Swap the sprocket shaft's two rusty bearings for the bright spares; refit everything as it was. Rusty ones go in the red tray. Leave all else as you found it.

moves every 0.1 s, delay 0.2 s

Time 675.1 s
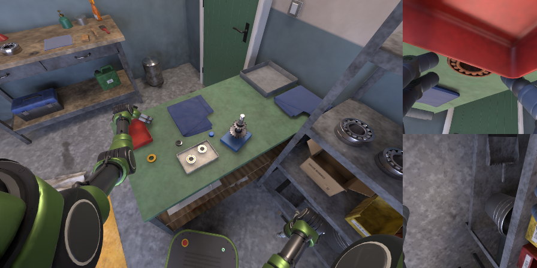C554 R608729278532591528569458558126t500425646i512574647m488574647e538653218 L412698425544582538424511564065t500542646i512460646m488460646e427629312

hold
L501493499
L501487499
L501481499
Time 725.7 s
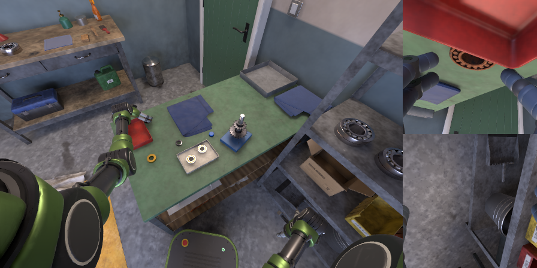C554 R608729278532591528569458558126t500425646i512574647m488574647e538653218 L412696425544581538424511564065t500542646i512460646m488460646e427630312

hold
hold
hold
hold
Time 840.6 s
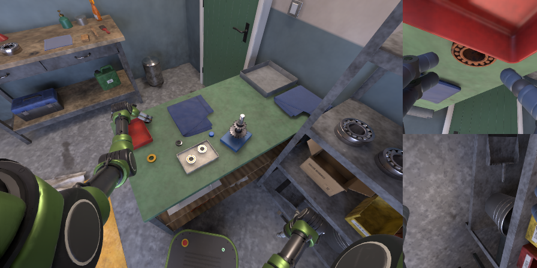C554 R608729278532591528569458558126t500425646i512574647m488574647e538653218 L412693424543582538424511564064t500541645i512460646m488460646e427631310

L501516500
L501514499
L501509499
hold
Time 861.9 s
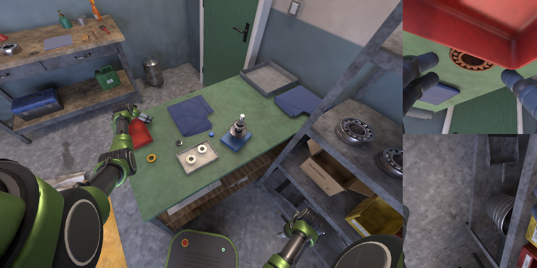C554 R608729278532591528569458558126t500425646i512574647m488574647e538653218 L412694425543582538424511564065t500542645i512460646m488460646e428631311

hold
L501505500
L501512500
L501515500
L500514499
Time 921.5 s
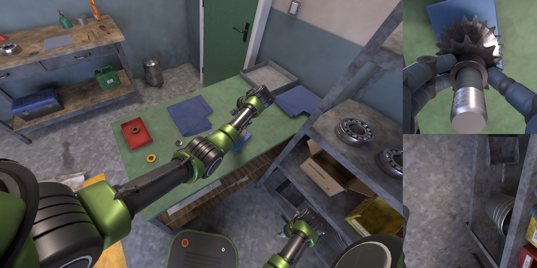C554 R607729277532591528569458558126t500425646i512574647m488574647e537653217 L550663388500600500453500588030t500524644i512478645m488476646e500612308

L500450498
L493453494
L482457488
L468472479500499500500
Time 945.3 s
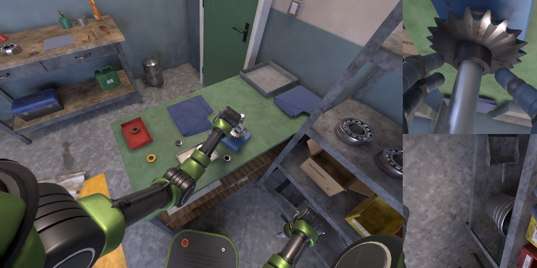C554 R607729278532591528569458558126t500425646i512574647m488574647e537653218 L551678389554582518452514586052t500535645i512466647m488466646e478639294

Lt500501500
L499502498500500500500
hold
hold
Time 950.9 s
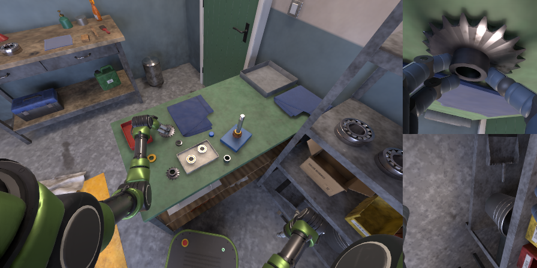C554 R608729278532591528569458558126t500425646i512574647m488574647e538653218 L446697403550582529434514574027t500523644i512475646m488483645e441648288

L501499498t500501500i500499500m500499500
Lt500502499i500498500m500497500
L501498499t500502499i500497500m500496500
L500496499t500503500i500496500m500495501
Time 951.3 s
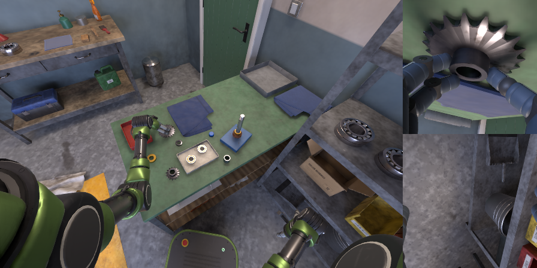C554 R608729278532591528569458558126t500425646i512574647m488574647e538653218 L446697403550582529434514574031t500526644i512473647m488482644e441648288

L501488499t500507501i500494500m500489501
L502478499i500496500m500489501
L508463498t500504501i500498500m500492501
L515452497m500495501
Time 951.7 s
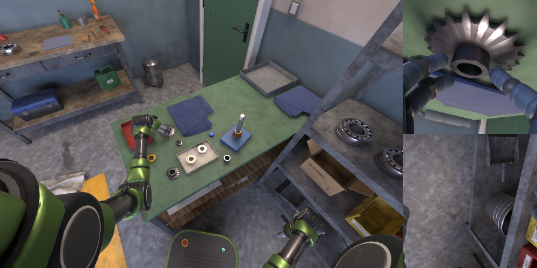C554 R608729278532591528569458558126t500425646i512574647m488574647e538653218 L446694403549582529434513574044t500532645i512468647m488472645e442648288

L526447496500501500500
L537448494
L548455493
L555462491
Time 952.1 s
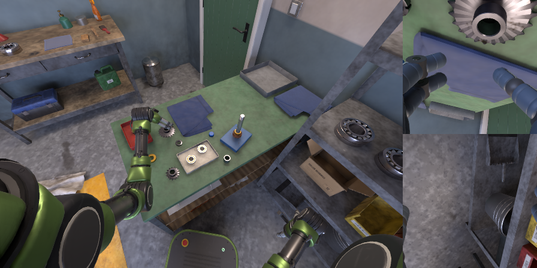C554 R608729278532591528569458558126t500425646i512574647m488574647e538653218 L453679402549582529434513574048t500533645i512468647m488468646e444648288

L560468490
L562472490
L563474490
L563474490
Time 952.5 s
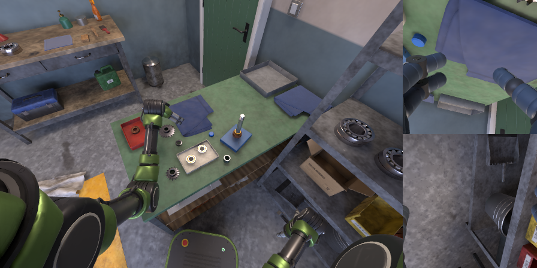C554 R608729278532591528569458558126t500425646i512574647m488574647e538653218 L474667399549582529434513574048t500533645i512468647m488468646e450648289

L563474490500501499500
L563474490
L563475490
L563474490500501500500
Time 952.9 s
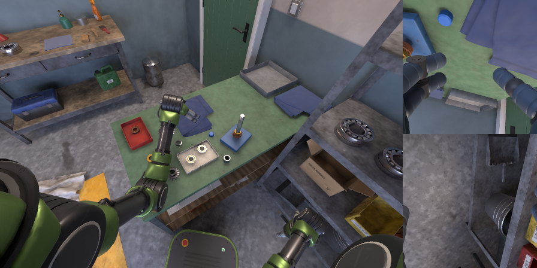C554 R608729278532591528569458558126t500425646i512574647m488574647e538653218 L495658396550582529435513575048t500533645i512468647m488468646e457646291

L563474490
L563474490499501500500
L563474490
L563474490
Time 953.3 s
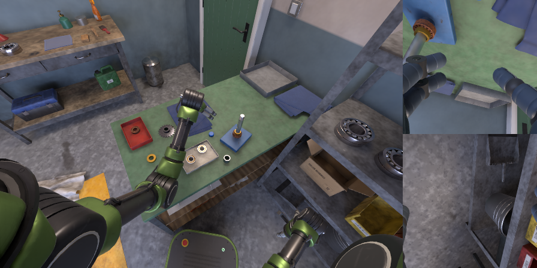C554 R607729278532591528569458558126t500425646i512574647m488574647e537653218 L516650393550582528435514575048t500533645i512468647m488468646e466643294

L563474490
L562475490
L561477490500501499500
L556482491
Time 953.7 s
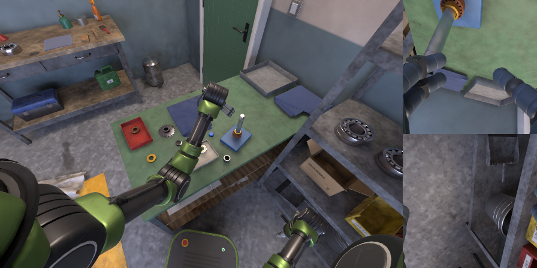C554 R607729278532591528569458558126t500425646i512574647m488574647e537653218 L536642390550582527436514575048t500533645i512468647m488468646e477637298

L542494493
L526504495
L512508497
hold
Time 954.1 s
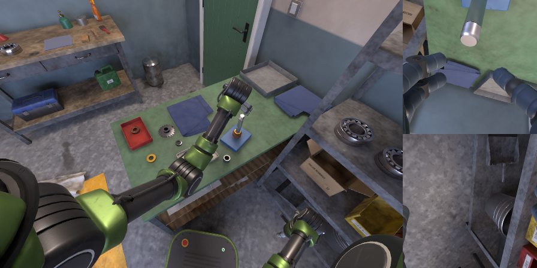C554 R607729278532591528569458558126t500425646i512574647m488574647e537653218 L550640388551582527436514576048t500533645i512468647m488468646e485632300

hold
hold
hold
L499509499
L499520498
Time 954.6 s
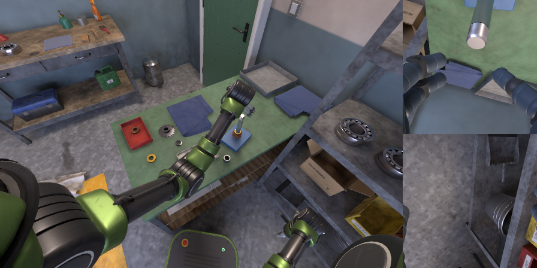C554 R607729278532591528569458558126t500425646i512574647m488574647e537653218 L551642388551582527436514576048t500533645i512468647m488468646e486632299

L498535498
L498545499
L499552499
L499555499
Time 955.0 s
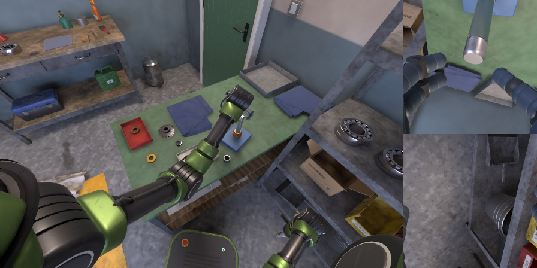C554 R607729278532591528569458558126t500425646i512574647m488574647e537653218 L551651388551582527436514576048t500533645i512468647m488468646e484635297

L499555499
L499555498
L499550499
L498545499
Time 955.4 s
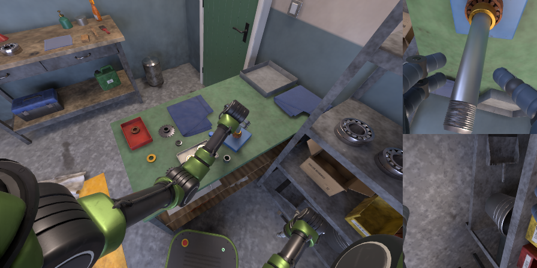C554 R607729278532591528569458558126t500425646i512574647m488574647e537653218 L551669388551582527436515576048t500533645i512468647m488468646e481638293

L499534499
L499524499
L499513499
hold
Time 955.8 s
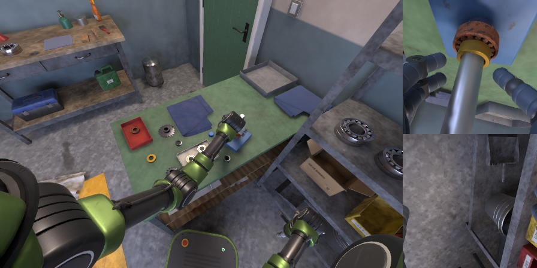C554 R607729278532591528569458558126t500425646i512574647m488574647e537653218 L551682388551582527436515576048t500533645i512468647m488468646e480639292

hold
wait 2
Lt500492500i500508500m500508500
Lt500488500i500512500m500512500
Lt500498500i500502500m500501500
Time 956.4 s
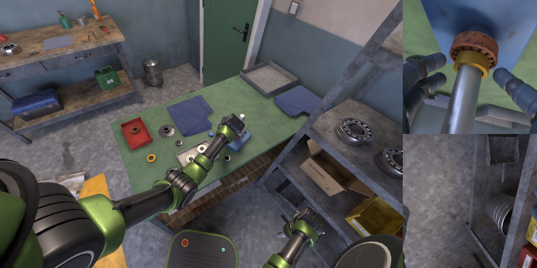C554 R607729278532591528569458558126t500425646i512574647m488574647e537653218 L551684388551582527436514576045t500532645i512469647m488469646e480639292

Lt500492498i500506499m500506499
Lt500485495i500512497m500512497
Lt500480493i500516495m500517495
Lt500484495i500513496m500511497
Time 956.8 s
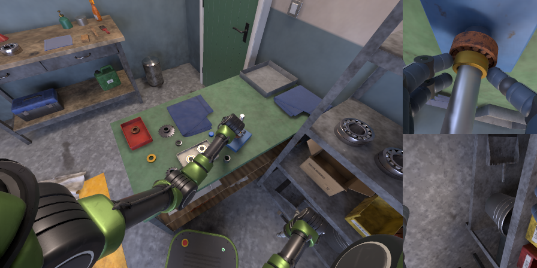C554 R607729278532591528569458558126t500425646i512574647m488574647e537653218 L550684388551582527436514576028t500523644i512477646m488479646e480639292

Lt500484494i500516495
L499494498
L499484498
L500472498
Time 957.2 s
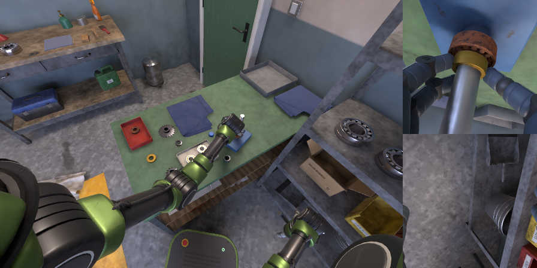C554 R607729278532591528569458558126t500425646i512574647m488574647e537653218 L550684388551582527436514576024t500522644i512477646m488484644e480639292

L500460498
L499453498
L499450498
L499449498
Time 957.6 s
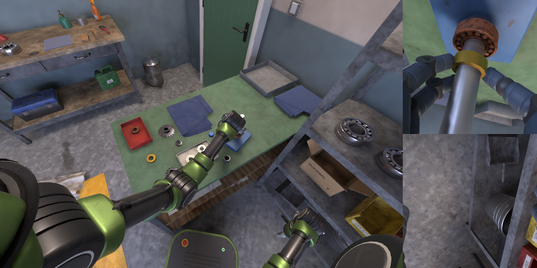C554 R607729278532591528569458558126t500425646i512574647m488574647e537653217 L550674388551582527436514576024t500521644i512477646m488484645e480639292

L499450498
L499450498
L499450498
L495450501
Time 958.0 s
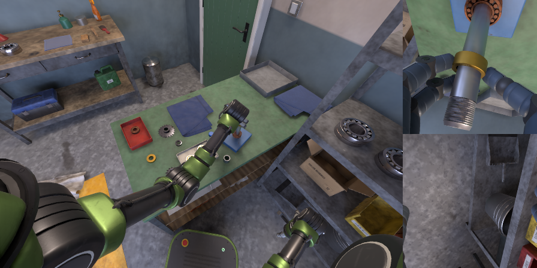C554 R607729278532591528569458558126t500425646i512574647m488574647e537653217 L550658388551582527436514576023t500521644i512476646m488485644e482636295

L490451508
L480463520
L468482534
L459502543
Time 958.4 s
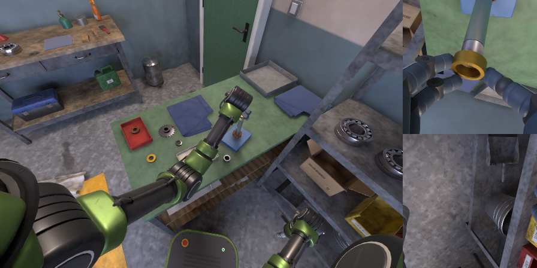C554 R607729278532591528569458558126t500425646i512574647m488574647e537653218 L548643391551582527436514576023t500520643i512476646m488485645e484632300

L455518546500499500500
L457530542t500486496i500518494
L463542536
L472553527
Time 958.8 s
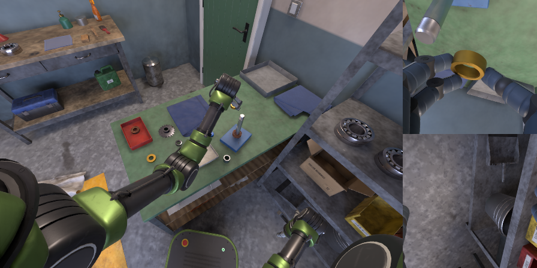C554 R607729278532591528569458558126t500425646i512574647m488574647e537653217 L535647405551582527436515575023t500520643i512476646m488485645e479630306

L481562517
L489567509
L495569503
L498569500
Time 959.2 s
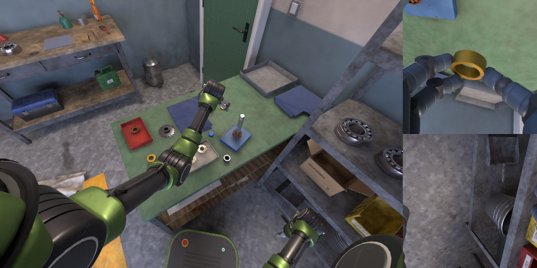C554 R607729278532591528569458558126t500425646i512574647m488574647e537653218 L528663412551582527436515575023t500520644i512476646m488485645e474631307

L499568499
L499562498
L499551498
L499537498
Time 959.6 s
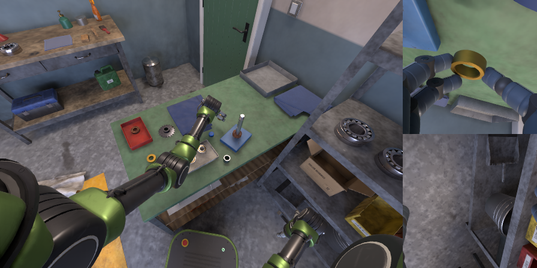C554 R607729278532591528569458558126t500425646i512574647m488574647e537653218 L528686413550582527436515575023t500520644i512476646m488485645e474632307

L499524498
L499513499
L499506499
hold
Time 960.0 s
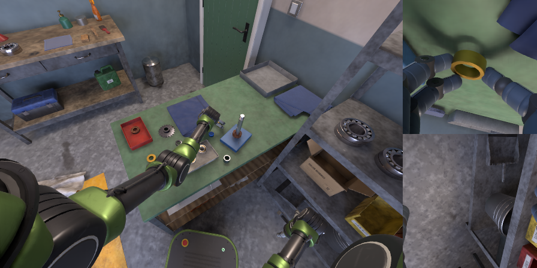C554 R607729278532591528569458558126t500425646i512574647m488574647e537653217 L527698413551582527436514575023t500520644i512476646m488485645e474630308

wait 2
Lt500490497i500514496m500503499
L499498499t500497499i500505499m500501500
Lt500501500i500499500m500499500
L500496499t500502500i500498500m500498500
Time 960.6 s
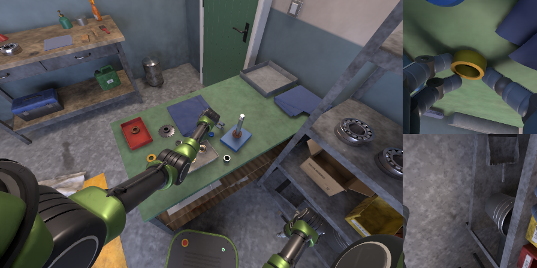C554 R607729278532591528569458558126t500425646i512574647m488574647e537653218 L527699413550582527436514575023t500521644i512475646m488485645e474630309

L500488499t500503500i500497500m500496500
L500478499t500504500i500496500m500495500
L499463499t500513501i500489500m500484501
L499450499t500516501i500487500m500480502
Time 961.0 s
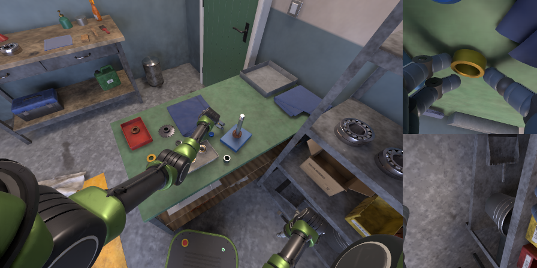C554 R607729278532591528569458558126t500425646i512574647m488574647e537653218 L527697413550582528436514575029t500524644i512472647m488482645e474631308

L499439499t500514501i500491500m500483502
L499435499m500490500
L500433498m500495500
L502432497i500499500
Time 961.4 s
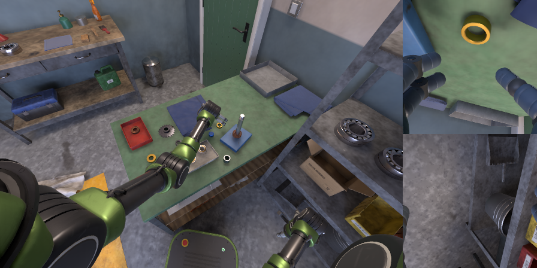C554 R607729278532591528569458558126t500425646i512574647m488574647e537653218 L527682413550582528436514575060t500539646i512461647m488463647e473632306

L507434491
L512436485500501500500
L520442476501502501500
L527449469501503501500
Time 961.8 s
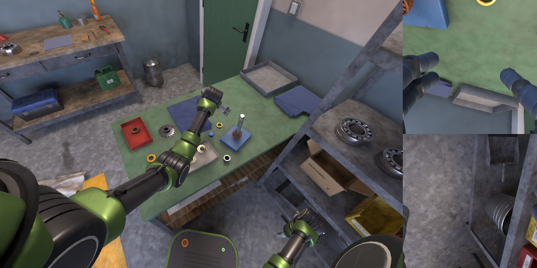C554 R607729278532591528569458558126t500425646i512574647m488574647e537653218 L529660412550582528436514575064t500541646i512460647m488460647e475631307

L534459462501503501500
L539468457501503501500
L540476455502503501500
L538484457502503500500
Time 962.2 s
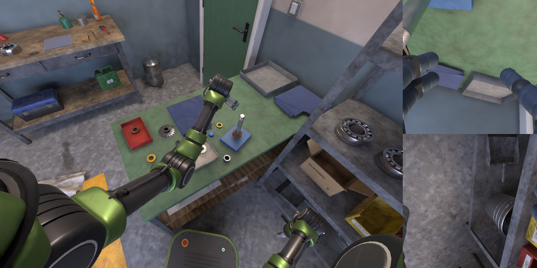C554 R607729278532591528569458558126t500425646i512574647m488574647e537653218 L539643400550582527438512577064t500541646i512460647m488460647e481631305

L528495468501503500500
L517505480
L507509490
hold
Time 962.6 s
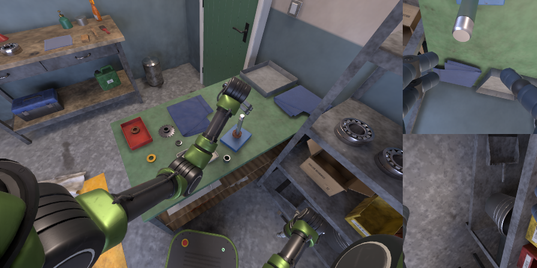C554 R607729278532591528569458558126t500425646i512574647m488574647e537653218 L550640389550582527440510579064t500541646i512460647m488460647e485632300

hold
hold
hold
L499507499
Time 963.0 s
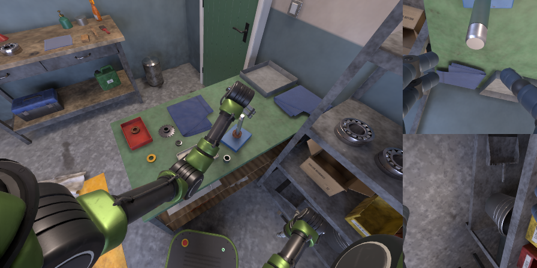C554 R607729278532591528569458558126t500425646i512574647m488574647e537653218 L551642388551582527440511580064t500541646i512460647m488460647e485633298

L499517499
L499531499
L499540499
L499547499
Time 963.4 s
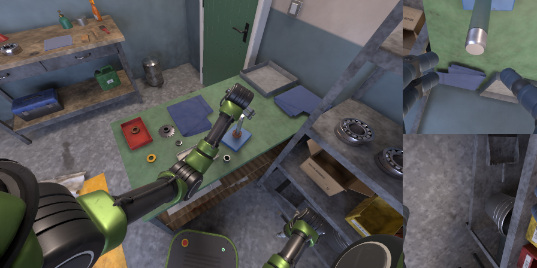C554 R607729278532591528569458558126t500425646i512574647m488574647e537653218 L551648388551582527440511580064t500541646i512460647m488460647e484634297

L499550499
L499552499
L498552499
L498552499
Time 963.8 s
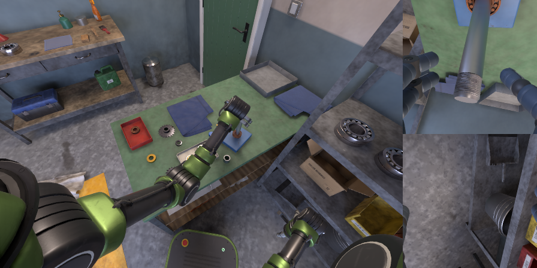C554 R607729278532591528569458558126t500425646i512574647m488574647e537653218 L551662388551582527440511580064t500541646i512460647m488460647e481638294

L498551499
L499545499
L499538499
L499528498
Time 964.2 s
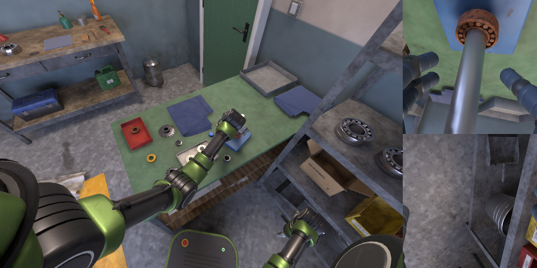C554 R607729278532591528569458558126t500425646i512574647m488574647e537653218 L551681388551582527440511580064t500541646i512460647m488460647e479640292

L499520499
L499511499
hold
hold
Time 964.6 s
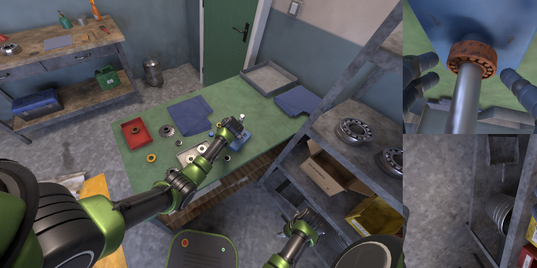C554 R607729278532591528569458558126t500425646i512574647m488574647e537653218 L550687388551582527440511580064t500541646i512460647m488460647e479640291

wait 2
Lt500492500i500508500m500508500
Lt500488500i500512500m500512500
Lt500495500i500503500m500503500
Lt500492498i500506499m500506499
